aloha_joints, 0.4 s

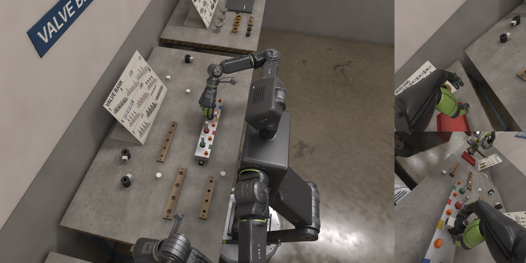R joints 82 94 -82 128 121 -66 -54, 286 -283 94, -3 1 -100, 14 99 1, 39, tips 15 19 124, 24 73 126, 6 72 126, -10 41 56, -22 41 51. L joints 134 105 -98 117 87 -89 12, 335 476 219, 1 1 -100, -100 0 -1, 44, tips 15 -17 124, 24 -77 125, 6 -76 125, -10 -40 66, -22 -39 60. Torso joints 350. Base. Camera 120 679 1212, 15 -59 -80, -97 -23 -1
[2.332, 1.835, -1.708, 2.046, 1.522, -1.559, 0.209, 0.46, 0.015, -0.017, 0.124, 0.024, -0.077, 0.125, 0.006, -0.076, 0.125, -0.010, -0.040, 0.066, -0.022, -0.039, 0.060, 1.433, 1.646, -1.439, 2.231, 2.113, -1.160, -0.949, 0.41, 0.015, 0.019, 0.124, 0.024, 0.073, 0.126, 0.006, 0.072, 0.126, -0.010, 0.041, 0.056, -0.022, 0.041, 0.051, 0.350, 0.000, 0.000, 0.000]

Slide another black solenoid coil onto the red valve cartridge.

[2.332, 1.834, -1.708, 2.046, 1.522, -1.559, 0.209, 0.46, 0.015, -0.017, 0.125, 0.024, -0.077, 0.125, 0.006, -0.077, 0.125, -0.010, -0.040, 0.065, -0.021, -0.039, 0.060, 1.483, 1.623, -1.362, 2.228, 2.152, -1.231, -0.859, 0.64, 0.015, 0.008, 0.124, 0.024, 0.085, 0.125, 0.006, 0.085, 0.126, -0.010, 0.040, 0.063, -0.021, 0.040, 0.058, 0.350, 0.000, 0.000, 0.000]
